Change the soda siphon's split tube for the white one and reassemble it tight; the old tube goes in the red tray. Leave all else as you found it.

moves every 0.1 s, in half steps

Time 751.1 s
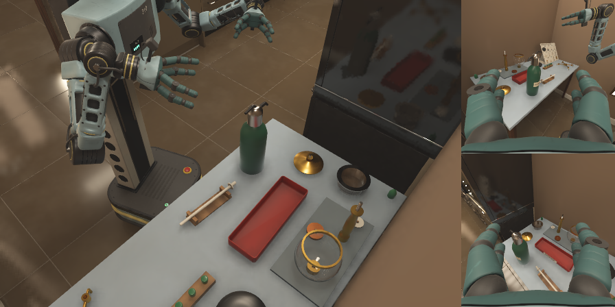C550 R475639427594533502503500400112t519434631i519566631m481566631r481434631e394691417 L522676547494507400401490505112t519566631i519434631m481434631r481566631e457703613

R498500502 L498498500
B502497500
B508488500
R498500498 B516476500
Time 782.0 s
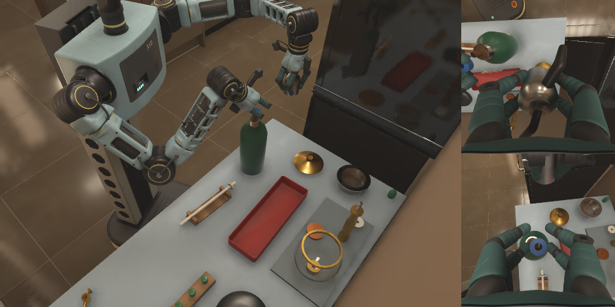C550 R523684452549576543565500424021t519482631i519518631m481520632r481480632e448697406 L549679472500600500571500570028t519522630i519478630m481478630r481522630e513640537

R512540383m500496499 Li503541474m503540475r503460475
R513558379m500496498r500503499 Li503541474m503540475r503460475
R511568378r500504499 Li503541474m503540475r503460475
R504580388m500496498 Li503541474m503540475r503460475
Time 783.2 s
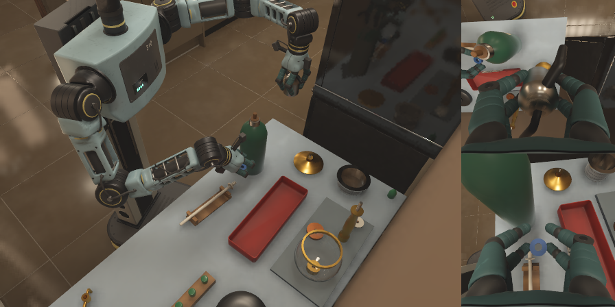C550 R510727432549576542565500424021t519482631i519518631m481520631r481480631e413712397 L549679472500600500571500570028t519522630i519478630m481478630r481522630e513640537

R428592578m500494499 Li503541473m503540475r503460475
R436600569m500494498 Li503541473m503540475r503460475
R449606553 Li503541473m503540475r503460475
R466602534m500494498r500506498 Li503541473m503540475r503460475
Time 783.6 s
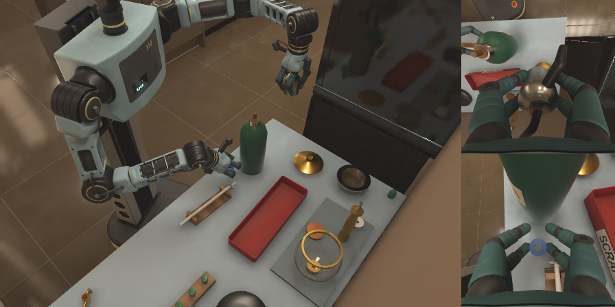C550 R500744442549576543565500424021t519482631i519518631m481519631r481480631e400714403 L549679472500600500571500570028t519522630i519478630m481478630r481522630e513640537

R481592517m500494498 Li503541473m503540475r503460475
R492570506 Li503541473m503540475r503460475
R496548500r500507498 Li503541473m503540475r503460475
Li503541473m503540475r503460474
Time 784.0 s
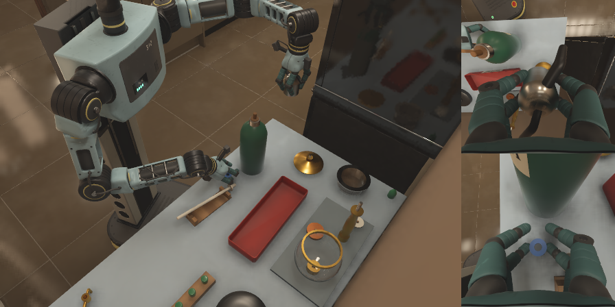C550 R499755444549576543565500424021t519482631i519518631m481519631r481480631e397714404 L549679472500600500571500570028t519522630i519478630m481478630r481522630e513640537

Rt500494500i500506500m500499499r500501499 Li503541473m503540475r503460474
Rt500491500i500509500m500504499r500496499 Li503541473m503540475r503460474
Rm500505499r500495499 Li503541473m503541475r503460475
Rm500506499r500494499 Li503541473m503541475r503460475
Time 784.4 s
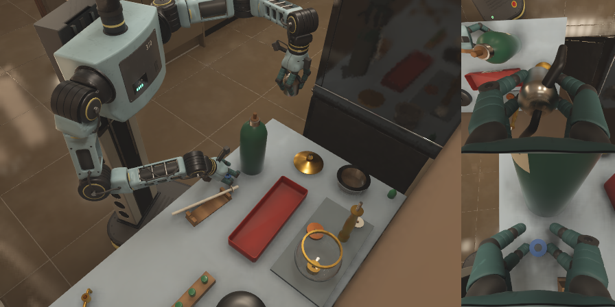C550 R499756444549576543565500424036t519473631i519526631m481521630r481479630e397714405 L549679472500600500571500570028t519522630i519478630m481478630r481522630e513640537

R498502498m500507500r500493500 Li503541473m503541475r503460475
Rm500507501r500493501 Li503541473m503541475r503460475
Rm500507501r500493501 Li503541473m503541475r503460475
Rm500507502 Li503541473m503541475r503460475
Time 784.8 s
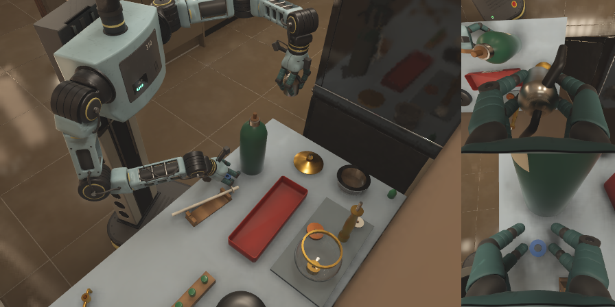C550 R499756444549576543565500424038t519473631i519527631m481526630r481474630e397714404 L549679472500600500571500570028t519522630i519478630m481478630r481522630e513640537

Rr500494502 Li503541473m503541475r503460475
Rm500506502 Li503541473m504541475r503460475
Li503541473m504541475r503460475
Li503541473m504541475r504460475
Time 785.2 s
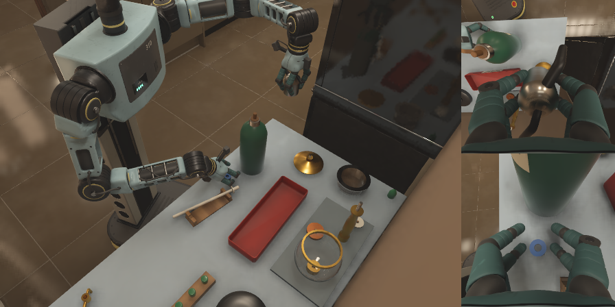C550 R499755444549576543565500424039t519473631i519527631m481528631r481472631e397714404 L549679472500600500571500570028t519522630i519478630m481478630r481522630e513640537

Li503541473m504541475r504460474
Rr500497501 Li503541473m504541475r504460474
Li504541473m504541475r504460474
R500500500 Li504541473m504541475r504460474
R500484500 Li504541473m504541475r504460474
R500462498t500505500i500495500m500497501r500503501 Li504541473m504541475r504460474
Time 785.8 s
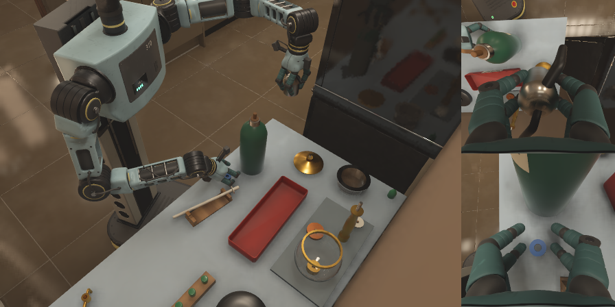C550 R499755444549576543565500424039t519473631i519527631m481530631r481471631e397714404 L549679472500600500571500570028t519522630i519478630m481478630r481522630e513640537

R506424492m500495500r500505500 Li504541473m504541475r504460475
R515396481 Li504541473m504541475r504460475
R530384466i500499500m500498499 Li504541473m504541475r504460475
R543384450502500498500t500506498i500492498m500491497r500509497 Li504541473m504541475r504459475
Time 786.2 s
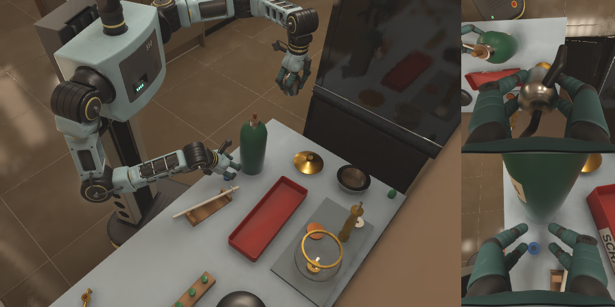C550 R501741441549576542565500424029t519477631i519523631m481525631r481475632e400714403 L549679472500600500571500570028t519522630i519478630m481478630r481522630e513640537

R553390439t500501500i500499500m500497500r500503500 Li504541473m504541475r504459475
R556392435r500502500 Li504541473m504541475r504459475
R558392435 Li504541473m504541475r504459475
R558390437502500498500 Li504541473m504541475r504459475
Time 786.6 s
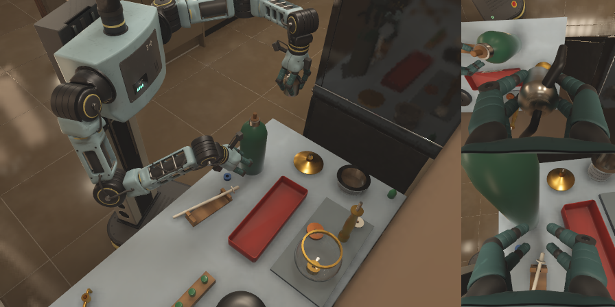C550 R510724431550575543565501424026t519479631i519521631m481522631r481478631e413712398 L550679472500600500571500570028t519522630i519478630m481478630r481522630e513640537

R557386443t500499500 Li504541473m504541475r504459475
R555382455502500496500 Li504541473m504541475r504459475
R551378483 Li504541473m504541475r504459475
R543380512502500496500 Li504541473m504541475r504459475
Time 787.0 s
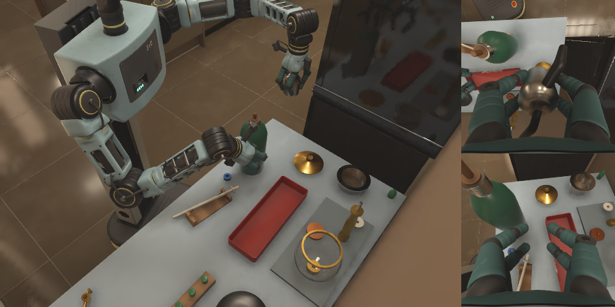C550 R520705423550574544565501424027t519478631i519522631m481523631r481478631e428706393 L549679472500600500571500570028t519522630i519478630m481478630r481522630e513640537

R529390552502500494500 Lt498474490i504541473m504541475r504459475
R515406583504500494500 Li504541473m504541475r504459475
R502426608504500494500 Li504541473m504541475r504459475
R491444622504500494500 Lt498474489i504541473m504540475r504459474
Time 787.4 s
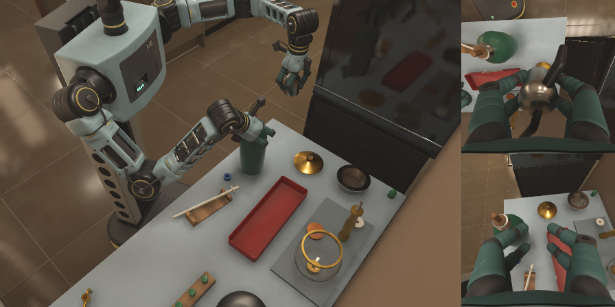C550 R524689434552572545565500424027t519478631i519522631m481523631r481478631e440701397 L549679472500600500571500570028t519523630i519478630m481478630r481522630e513640537

R485458623504500494500 Li504541473m504540475r504459474
R484466613 Li504541473m504540475r504459474
R485476589504500496500 Li504541473m504540475r504459474
R489484563 Li504541473m504540475r504459474
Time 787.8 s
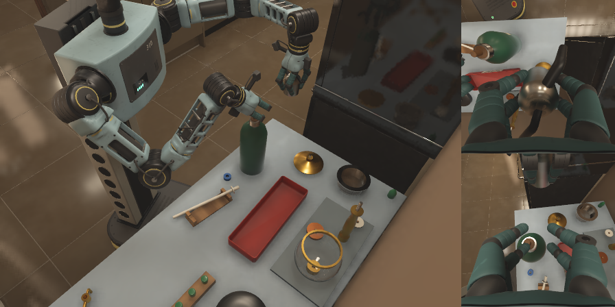C550 R522683453554570546565500424027t519478631i519522631m481522631r481478631e445700406 L549679472500600500571500570028t519523630i519478630m481478630r481522630e513640537

R492490534 Li504541473m504540475r504459474
R493494516 Li504541473m504540475r504459474
Li504541473m504540475r504459474
Li504541473m504540475r504459474
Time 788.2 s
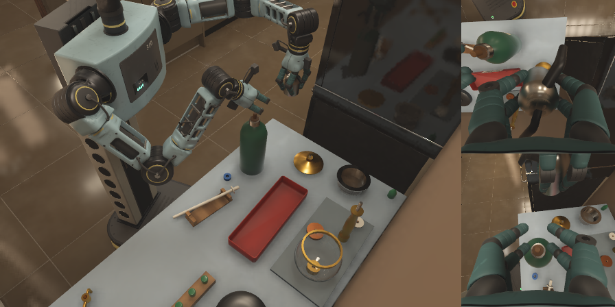C550 R522682457554570547565500424027t519478631i519522631m481522631r481478631e446699408 L550679472500600500571500570028t519523630i519478630m481478630r481522630e513640537

Li504541473m504540475r504459474
Li504541473m504540475r504459474
R496506498 Li504541473m504540475r504459474
R494516500 Li504541473m504540475r504459474
R494532500 Li504541473m504540475r504459474
R494544500 Li504541473m504540475r504459474
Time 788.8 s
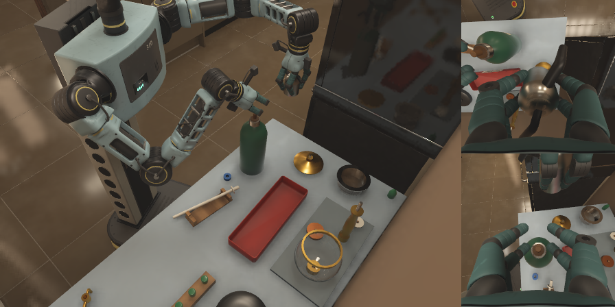C550 R521684457554570547565500424027t519478631i519522631m481522631r481478631e444701408 L550679472500600500571500570028t519523630i519478630m481478630r481522630e513640537

R494548500500500498500 Li504541473m504540475r504459474
R496540500 Li504541473m504540475r504459474
R496528498 Li504541473m504540475r504459474
Li504541473m505540475r504459474
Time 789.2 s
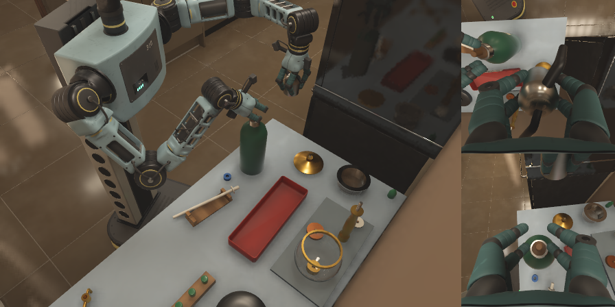C550 R521690458555569547565500424027t519478631i519522631m481522631r481478631e440704407 L549679472500600500571500570028t519523630i519478630m481478630r481522630e513640537

Li504541473m505540475r504459474
Li504541473m505540475r504459474
Rt500505500i500496500m500494500r500505500 Li504541473m505540475r504459474
Li504541473m505540475r504459474
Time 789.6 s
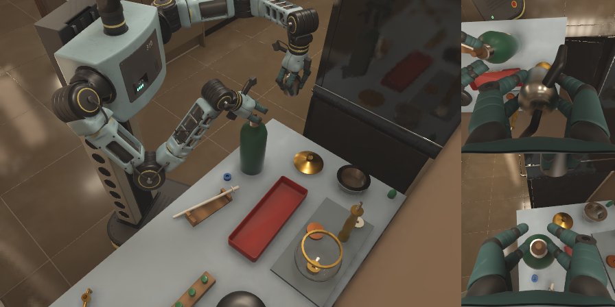C550 R521692457555569547565500424026t519479631i519521631m481522631r481479631e439704407 L550679472500600500571500570028t519523630i519478630m481478630r481522630e513640537

Rt500505500i500496500r500505500 Li504541473m505540475r505459474
Rt500505500i500496500m500494500r500505500 Li504541473m505540475r505459474
Rt500505500i500496500m500494500r500505500 Li504541473m505540475r505459474
Rt500505500i500496500m500494500r500505500 Li504541473m505540475r505459474
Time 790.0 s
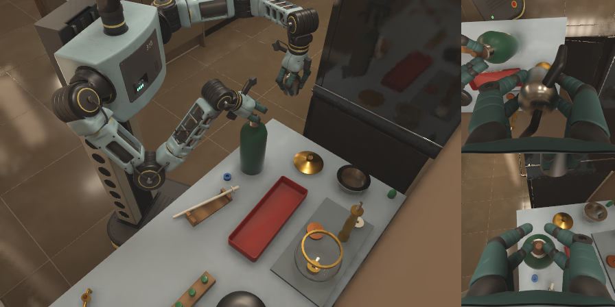C550 R521692457555569547565500424015t519485631i519516631m481515631r481485631e439704407 L549679472500600500571500570028t519523630i519478630m481478630r481522630e513640537

Rt500505500i500496500m500494500r500505500 Li504541472m505540475r505459474
Rt500505500i500496500m500497500r500505500 Li505541472m505540475r505459474
Rt500505500i500496501m500500499r500500499 Li505541473m505540475r505459474
Rt500505500i500496500m500500499r500500499 Li505541473m505540475r505459474
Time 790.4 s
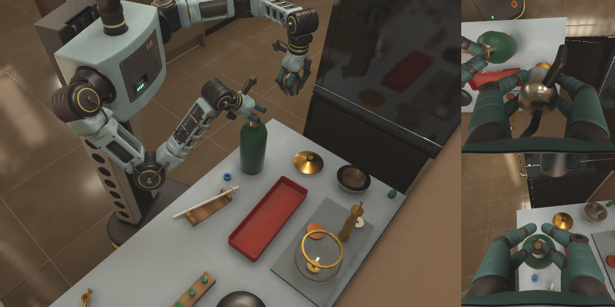C550 R521692457555569547565500424006t519491631i519512631m481512632r481487632e439704407 L549679472500600500571500570028t519523630i519478630m481478630r481522630e513640537

Rt500505500i500495500 Li505541473m505540475r505459474
Rt500503500i500495500 Li505541473m505540475r505459474
R498492500i500495500 Li505541473m505540475r505459474
R498478500t500502499i500498499m500497499r500503499 Li505541473m505540475r505459474
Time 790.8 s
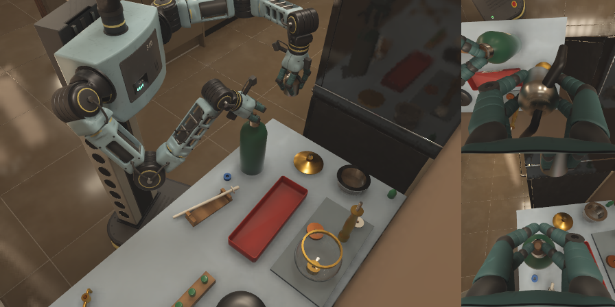C550 R521691457555569547565500424000t519495632i519508632m481513631r481486631e439704407 L550679472500600500571500570028t519523630i519478630m481478630r481522630e513640537

R498458500t500503499i500497498m500496499r500504499 Li505541473m505540475r505459474
R496440500t500504499i500497498m500495499 Li505541473m505540475r505459474
R496418498500498500500i500496498r500504499 Li505541473m505540475r505459474
R498398500500496500500t500503499 Li505541473m505540475r505459474
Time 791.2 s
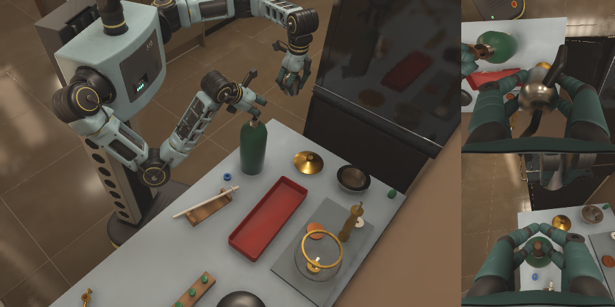C550 R521683457555569547565500424000t519496632i519509631m481512631r481487631e444701408 L550679472500600500571500570028t519523630i519478630m481478630r481522630e513640537

R498382500m500496498e572432498 Li505541473m505540475r505459474
R498374500500496500500e578412474 Li505541473m505540475r505459474
R496372500500494500500e573396450 Li505541473m505540475r505459474
R496372498e566382438 Li505541473m505540475r505459474
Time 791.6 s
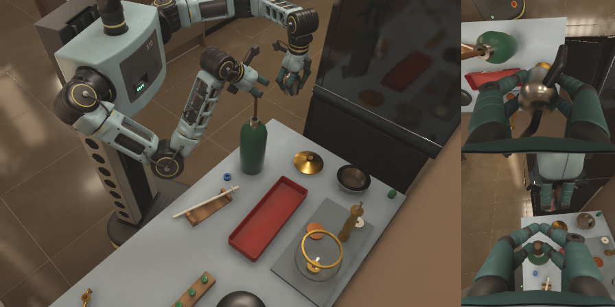C550 R521664458553569548567500426000t519496632i519509631m481511631r481487631e456688405 L550679472500600500571500570028t519523630i519478630m481478630r481522630e513640537

R496372498500494500500e556374437 Li505541473m505540475r505459474
R496372498e543366438 Li505541473m505540475r505459474
R496372498500494500500e533368452 Li505541473m505540475r505459474
R496370498e522370463 Li505541473m505540475r505459474
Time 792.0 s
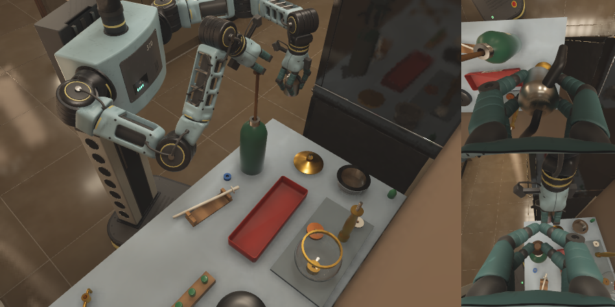C550 R521646457552570549569500428000t519496632i519509631m481511631r481487631e465666395 L550679472500600500571500570028t519523630i519478630m481478630r481522630e513640537

R501392482504494496500i500497499e510402470 Li505541473m505540475r505459474
R513432453510494493500 Li505541473m505540475r505459474
R524484423515494487500t500502499 Li505541473m505540475r505459474
R531536402517494485500 Li505541473m505540475r505459474
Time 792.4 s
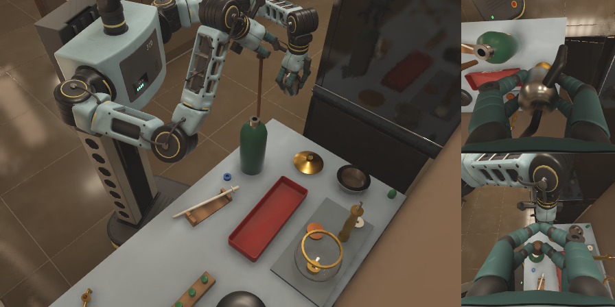C550 R523630452552566554572501430000t519496632i519509631m481511631r481487631e465656390 L549679472500600500571500570028t519523630i519478630m481478630r481522630e513640537

R536574398517496485500i500496498 Li505541473m505540475r505459474
R533598404515496485500 Li505541473m505540475r505459474
R529608411513496487500 Li505541473m505540475r505459474
R527614417513496487500 Li505541473m505540475r505459474
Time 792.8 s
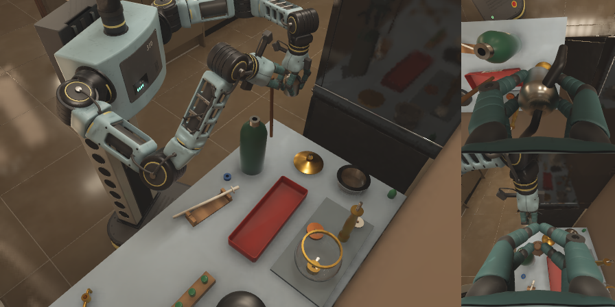C550 R529643436555557561574501432000t519496631i519509631m481511631r481487631e456672382 L550679472500600500571500570028t519523630i519478630m481478630r481522630e513640537

R526618419513496489500 Li505541473m505540475r505459474
R528620419513498489500i500497499 Li505541473m505540475r505459474
R528620419513498489500 Li505541472m505540475r505459473
R528620419513498489500 Li505541472m505540475r505459473
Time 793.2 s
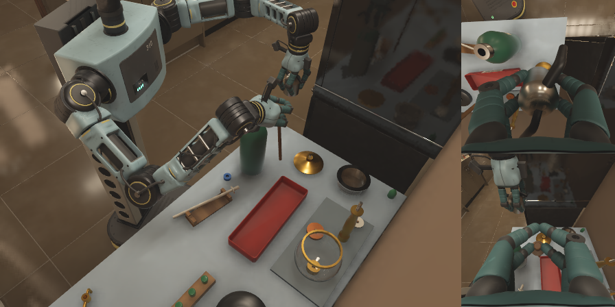C550 R534662423557548566575501434000t519496631i519509631m481511631r481487631e445685379 L549679472500600500571500570028t519523630i519478630m481478630r481522630e513640537

R526616421511498489500 Li505541472m505540475r505459473
R524610427511498489500 Li505541473m505540475r505459474
R521592439509498490500 Li505541473m505540475r505459474
R515570455506498492500 Li505541472m505540475r505459473
